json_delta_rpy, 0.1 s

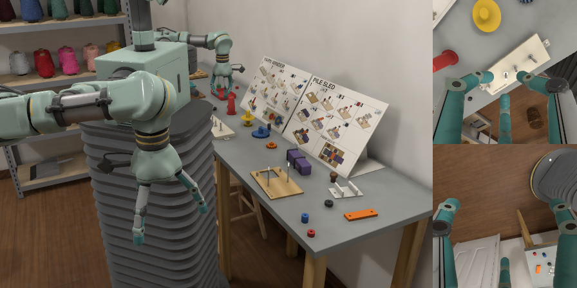R 326 -484 290, 0 0 -100, 0 100 0, 142, tips 0 -82 147, 71 41 147, -71 41 147. L 58 565 175, 0 0 -100, 61 -79 0, 42, tips 0 29 147, 25 -14 146, -24 -14 147. Base. Camera 662 -1003 732, -34 83 -44, 93 37 -3

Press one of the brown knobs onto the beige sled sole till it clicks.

{"left": {"position": {"x": -18.9, "y": 15.3, "z": -6.0}, "rotation": {"roll": 0.0, "pitch": 0.0, "yaw": 1.7}, "grip": 0.31}}
